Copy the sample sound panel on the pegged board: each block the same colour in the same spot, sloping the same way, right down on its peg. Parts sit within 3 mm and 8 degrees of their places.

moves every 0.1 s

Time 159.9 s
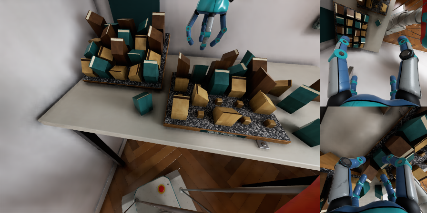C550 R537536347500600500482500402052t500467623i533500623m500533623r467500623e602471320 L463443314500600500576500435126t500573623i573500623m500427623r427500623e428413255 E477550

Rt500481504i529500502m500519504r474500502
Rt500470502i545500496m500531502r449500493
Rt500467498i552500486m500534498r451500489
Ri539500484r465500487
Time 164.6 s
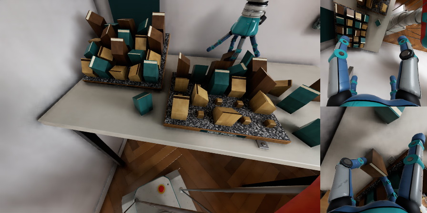C550 R576553362500600500474500403046t500470623i595500610m500530623r406500611e618473310 L463443314500600500576500435126t500573623i573500623m500427623r427500623e428413255 E477550

Rt500504500m500496500
Rt500504500m500496500
R501498499t500507497i499500500m500489496r498500498
R500495499t500518492i497500502m500473487r501500500
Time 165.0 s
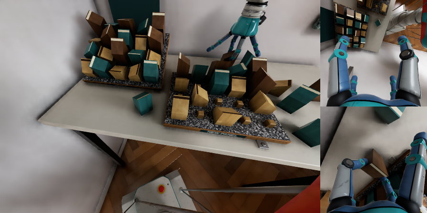C550 R576553362500600500474500403040t500474623i595500609m500527623r406500611e618473310 L463443314500600500576500435126t500573623i573500623m500427623r427500623e428413255 E477550

R499486498t500527485i495500504m500463476r503500503
R497474496t500525487i495500504m500465479r505500504
R489459488500499500500i495500504r505500503
R478447477500498500500i495500504m500467481r504500503
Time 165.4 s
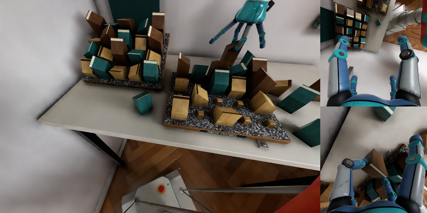C550 R573541359500600500475500403038t500475622i590500613m500526622r413500616e620468308 L463443314500600500576500435126t500573623i573500623m500427623r427500623e428413255 E477550

R466441466500497500500i494500504r504500503
R458445458500497500500t500523488i494500504r506500504
R454458454500497500500i494500504m500468482r503500502
R453473453i494500503r501500500
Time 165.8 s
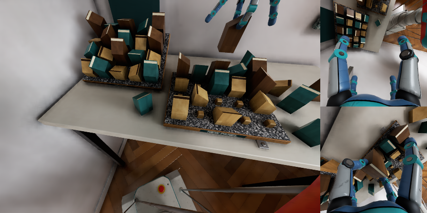C550 R555520342500600500479500402038t500475622i584500618m500526622r417500619e620459308 L463443314500600500576500435126t500573623i573500623m500427623r427500623e428413255 E477550

R454488455499498500500i494500503r501500500
R458499459500497500500e475504518
R467513468500497500500i495500503r504500502
R478526478i496500502r505500503
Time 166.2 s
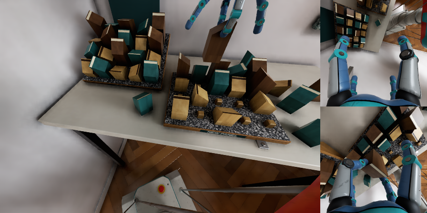C550 R539523326500600500483501401038t500475622i578500621m500526622r419500619e611461315 L463443314500600500576500435126t500573623i573500623m500427623r427500623e428413255 E477550

R490539489
R497545497
R500537499
R501523499
